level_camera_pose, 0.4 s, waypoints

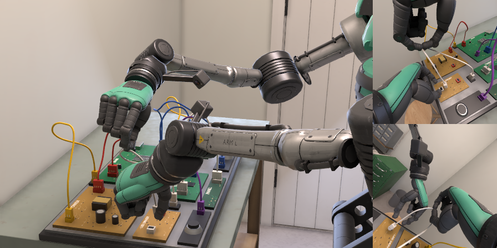R -104 341 847, -23 87 -44, -13 -47 -87, 0, tips 18 38 107, 20 51 108, 6 44 67, -10 41 59, -22 41 54. L -63 443 833, 11 93 35, 95 1 -31, 9, tips 15 -29 124, 15 -64 125, 7 -43 74, -10 -40 66, -21 -39 60. Base. Camera 514, 0 32 95, 100 0 0
R474585462477587456487453413000t500500500i500500500m500500500r500500500l500500500 L484611458511593535595501469009t500500500i500500500m500500500r500500500l500500500 B500500500

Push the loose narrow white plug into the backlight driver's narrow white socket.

R473585460480587455492453412000t500504498i500496498m500500499r500501499l501500499 L484611458511593535594501467009
